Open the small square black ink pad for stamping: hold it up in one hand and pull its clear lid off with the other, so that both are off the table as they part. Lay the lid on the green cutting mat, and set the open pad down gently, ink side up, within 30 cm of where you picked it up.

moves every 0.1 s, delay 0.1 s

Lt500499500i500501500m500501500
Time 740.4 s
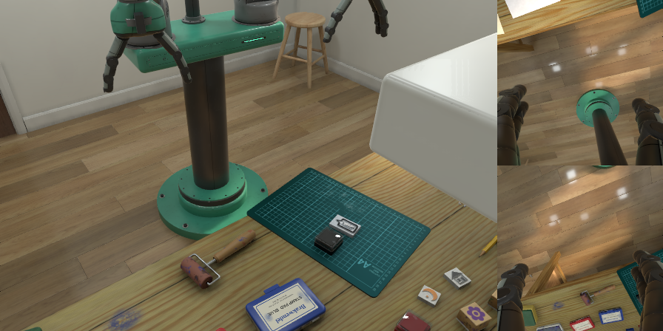C537 R452584431500600500595500532126t500425646i512574647m488574647e440496490 L566584496500600500405500468126t500575645i512426647m488426647e544493551

R504503498499500499500t500506500i500494500m500494500 L499501498498501501500t500494500i500506500m500506500
R511506495498499498500t500512500i500489500m500489500 L498502496496503503500t500488500i500512500m500512500
R522512489497497496500t500511500i500489500m500489500 L496504492492507507500t500488500i500512500m500512500
R534519483494496494500t500509499i500490499m500490499 L494507487487511510500t500490500i500511500m500511500
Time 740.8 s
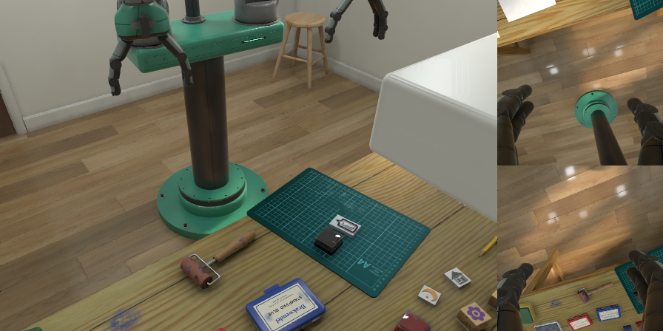C537 R456585429502600498594499533115t500434646i512565647m488565647e441496490 L565585495497600496404496471114t500566646i512435647m488435647e545493552

R544524479492495492500t500507500i500489500m500489500 L493509484484513513500t500493500i500511500m500511500
R549526477491495491500t500506500i500489500m500489500 L493509481482514514500t500495500i500511500m500511500
R551526476490495491500t500506500i500488500m500488500 L492510481480514515500t500495500i500511500m500511500
R552527475489495491500t500506500i500489500m500489500 L492511480478513514500t500494500i500511500m500511500
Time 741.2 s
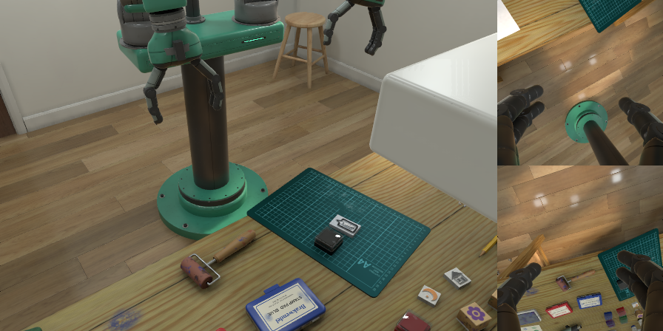C537 R477597418515598487591492541090t500443646i512551647m488551647e449507483 L561589486472592474405470497090t500557646i512450647m488450647e560499559

R551527475489495491500t500507500i500489500m500489500 L492511480478513513500t500493500i500511500m500511500
R551527476489495490500t500508500i500495500m500495500 L492511480477513512500t500492500i500505500m500505500
R550527475488495491500t500509500i500495500m500495500 L492511480476512511500t500491500i500505500m500505500
R551528475488495491500t500509500 L491511480475511511500t500491500i500504500m500504500
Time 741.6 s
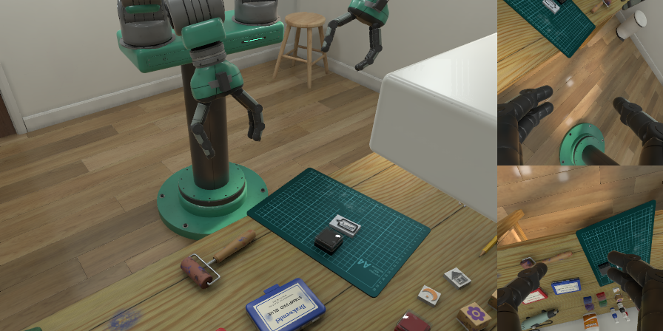C537 R496607408526594476587488548074t500451646i512542647m488542647e455515479 L557593478452576457412458523074t500549646i512458647m488458647e570509562

R551527475488495491500t500498500i500499500m500499500 L491512480475509510500t500496500i500500499m500500499
R551527475488495491500t500507499i500491499m500491499 L492513480474508509500t500494499i500508499m500508499
R548526476489496492500t500502500i500499500m500499500 L490514480474507509500t500499500i500501500m500501500e508551493
R544525478491497494500t500504500 L490513480473506509500t500496499i500504500m500504500e506549487
